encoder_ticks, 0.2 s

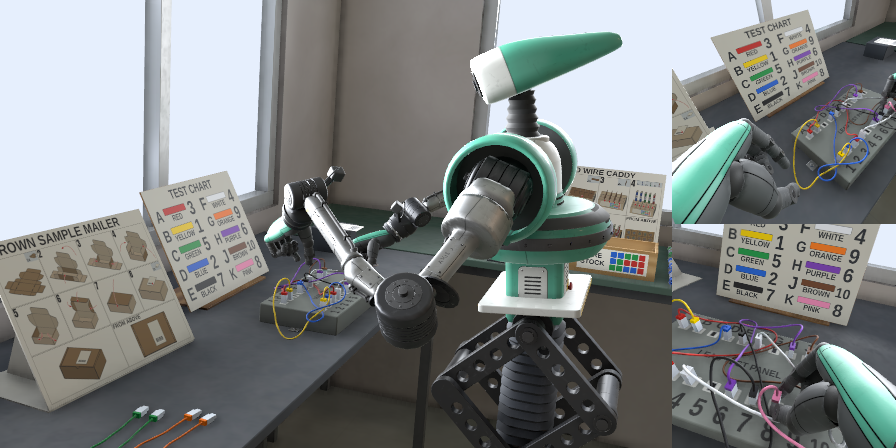R joints 69 86 -94 122 46 -21 72, 442 -239 70, 5 48 -87, 100 -5 3, 1, tips 15 34 125, 16 56 126, 7 45 63, -10 43 56, -22 41 51. L joints 25 50 -14 124 74 -72 27, 437 135 200, -17 -45 -87, -93 38 -1, 9, tips 15 -30 124, 15 -64 125, 6 -44 74, -10 -40 66, -21 -39 59. Torso joints 260. Base. Camera -196 1688 635, 33 -92 -21, -93 -35 6
2836,3024,980,3435,2576,1813,2872,1,15,34,125,16,56,126,7,45,63,-10,43,56,-22,41,51,2329,2618,1892,3458,2885,1227,2356,9,15,-30,124,15,-64,125,6,-44,74,-10,-40,66,-21,-39,59,260,0,0,2048

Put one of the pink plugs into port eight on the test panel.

2826,3015,975,3422,2559,1821,2884,0,19,69,110,23,23,109,7,45,64,-10,44,56,-22,41,52,2332,2616,1889,3456,2884,1226,2356,9,15,-30,124,15,-64,125,6,-43,74,-10,-40,66,-21,-39,59,260,0,0,2048
